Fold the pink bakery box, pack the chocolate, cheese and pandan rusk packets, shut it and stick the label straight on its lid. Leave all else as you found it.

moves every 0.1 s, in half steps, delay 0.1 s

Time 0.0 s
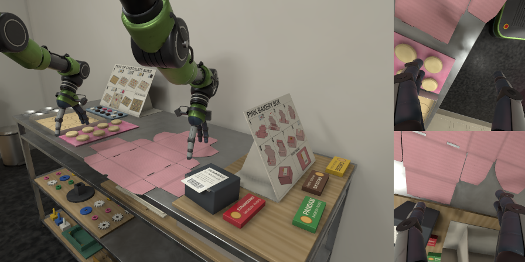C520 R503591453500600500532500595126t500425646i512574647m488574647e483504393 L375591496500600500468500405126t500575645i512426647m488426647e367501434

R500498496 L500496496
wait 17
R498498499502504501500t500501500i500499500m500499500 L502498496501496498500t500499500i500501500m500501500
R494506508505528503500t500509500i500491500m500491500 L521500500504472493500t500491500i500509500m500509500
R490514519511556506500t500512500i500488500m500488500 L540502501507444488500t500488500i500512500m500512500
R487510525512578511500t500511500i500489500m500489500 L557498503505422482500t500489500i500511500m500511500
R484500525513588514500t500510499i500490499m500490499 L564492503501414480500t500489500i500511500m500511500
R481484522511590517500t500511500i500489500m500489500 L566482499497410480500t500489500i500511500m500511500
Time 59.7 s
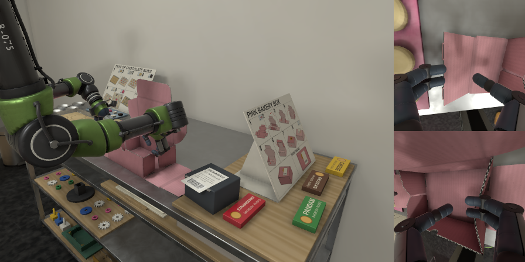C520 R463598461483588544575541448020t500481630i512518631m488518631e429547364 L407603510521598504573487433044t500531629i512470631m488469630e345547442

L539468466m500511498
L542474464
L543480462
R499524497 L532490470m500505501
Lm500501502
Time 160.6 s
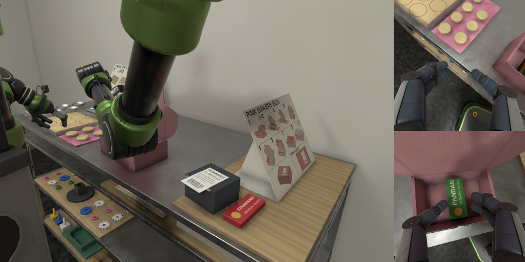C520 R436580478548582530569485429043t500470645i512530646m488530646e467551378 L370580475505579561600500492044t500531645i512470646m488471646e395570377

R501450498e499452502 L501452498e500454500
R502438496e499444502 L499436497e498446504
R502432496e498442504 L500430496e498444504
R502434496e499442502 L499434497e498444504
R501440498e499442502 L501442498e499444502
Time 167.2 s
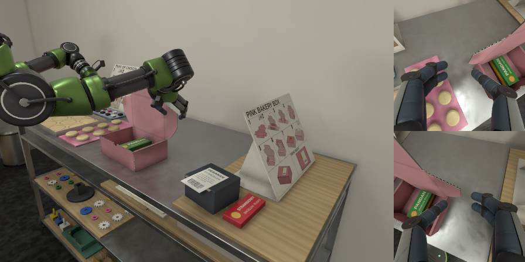C520 R484563459517575564597500475044t500469645i512530647m488530647e417529371 L407563527563574523534500406044t500531645i512470646m488471646e324535457

hold
hold
hold
hold
hold
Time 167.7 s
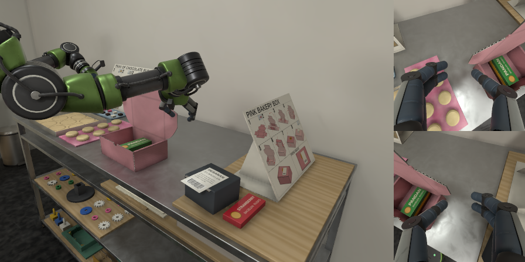C520 R489563456514574566598500479044t500469645i512530647m488530647e424526372 L407563527563574523534500406044t500531645i512470646m488471646e324535457

hold
R500500500
hold
hold
hold
R497506514500488500500 L513504500500512500500
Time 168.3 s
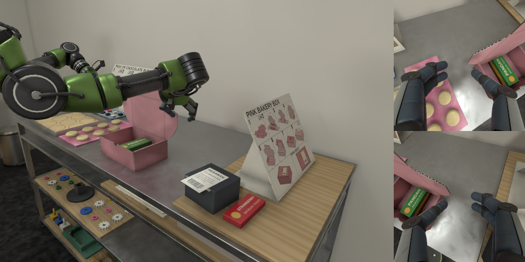C520 R489563456514574565598500479044t500469645i512530647m488530647e424526372 L408563527563574523534500406044t500531645i512470646m488471646e324535457

R497514528500476500500 L529512502500524500500
R490520540500470500500 L544520503501532498500
R484522542502470501500 L549524497501534498500
R477522542502474501500 L548524487500528500500
R469520540501478498500 L545520476500520500500
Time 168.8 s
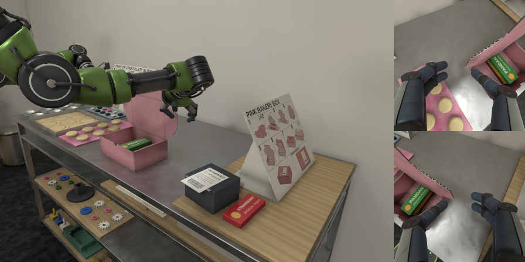C520 R488566462505574567600500493044t500469645i512530647m488530647e429521377 L414566528566574514520500402044t500531645i512470646m488471646e328532463

R464520537501484498500 L540520467500514500500
R463518535501488498500 L539518466500510500500
R472514523500492500500 L527514476500508500500
hold
hold
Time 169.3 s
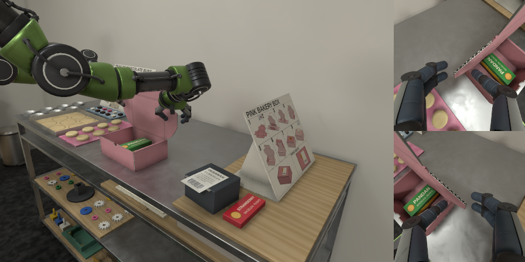C520 R482571470497574568600500505044t500469645i512530647m488530647e431517383 L422571522567574506509500400044t500531645i512470646m488471646e333530465

hold
L499498497
hold
hold
L499498497
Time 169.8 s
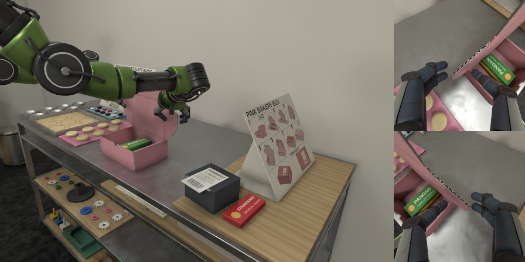C520 R481571471497574567600500505044t500469645i512530647m488530647e431517383 L423571522567574505508500400044t500531645i512470646m488471646e334529466

L499496497
hold
hold
R497496496
hold
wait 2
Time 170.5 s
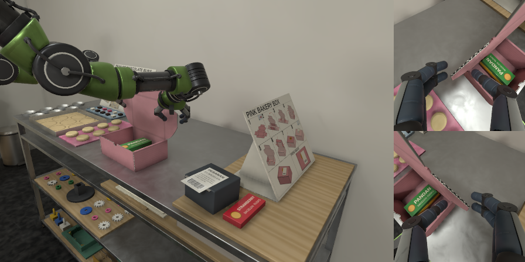C520 R481571470497574567600500505044t500469645i512530647m488530647e431517383 L423571522567574505508500400044t500531645i512470646m488471646e334529466

Rt500505500i500495500m500495500 Lt500495500i500505500m500504500
hold
Rt500505500i500495500m500495500 Li500505500m500504500
Rt500505500i500495500m500495500 Lt500496500i500505500m500504500
Rt500505500i500495500m500495500 Lt500496500i500505500m500504500
Rt500505500i500495500m500495500 Lt500496500i500505500m500504500
